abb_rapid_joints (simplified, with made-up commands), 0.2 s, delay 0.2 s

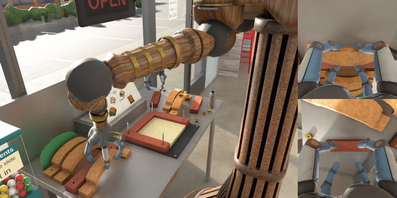R joints 62 72 -102 97 70 -81 -27, 661 -373 119, 0 0 -100, 42 91 0, 93, tips 0 -56 179, 56 0 178, 0 56 179, -56 0 179. L joints 71 89 -127 117 70 -58 9, 499 402 78, -1 0 -100, -72 69 1, 75, tips 0 49 178, 48 2 178, -1 -46 178, -46 -1 178. Torso joints 452. Base. Camera -125 1025 787, 47 -77 -43, -86 -50 -4
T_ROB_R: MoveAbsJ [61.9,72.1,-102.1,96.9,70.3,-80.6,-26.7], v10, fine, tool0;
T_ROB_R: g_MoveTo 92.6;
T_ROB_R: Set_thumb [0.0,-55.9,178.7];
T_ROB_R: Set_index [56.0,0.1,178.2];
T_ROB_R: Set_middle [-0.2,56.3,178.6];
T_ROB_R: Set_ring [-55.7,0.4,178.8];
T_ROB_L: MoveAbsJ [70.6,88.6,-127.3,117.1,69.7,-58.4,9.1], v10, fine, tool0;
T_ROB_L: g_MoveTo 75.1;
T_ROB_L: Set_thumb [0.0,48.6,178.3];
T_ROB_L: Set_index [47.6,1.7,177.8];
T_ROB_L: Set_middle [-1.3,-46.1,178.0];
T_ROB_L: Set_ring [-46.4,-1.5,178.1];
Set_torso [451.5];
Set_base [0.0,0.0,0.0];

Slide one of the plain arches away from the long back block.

T_ROB_R: MoveAbsJ [62.0,72.3,-102.0,97.2,70.4,-80.7,-26.6], v10, fine, tool0;
T_ROB_R: Set_thumb [0.0,-55.8,178.6];
T_ROB_R: Set_index [56.1,0.2,178.2];
T_ROB_R: Set_middle [-0.7,55.5,178.5];
T_ROB_R: Set_ring [-55.4,0.4,178.7];
T_ROB_L: MoveAbsJ [72.7,89.6,-128.5,120.8,67.4,-58.1,11.1], v150, fine, tool0;
T_ROB_L: g_MoveTo 59.4;
T_ROB_L: Set_thumb [0.0,31.7,172.8];
T_ROB_L: Set_index [26.9,-1.0,170.7];
T_ROB_L: Set_middle [1.6,-25.0,169.9];
T_ROB_L: Set_ring [-24.4,2.2,170.1];
Set_torso [450.2];
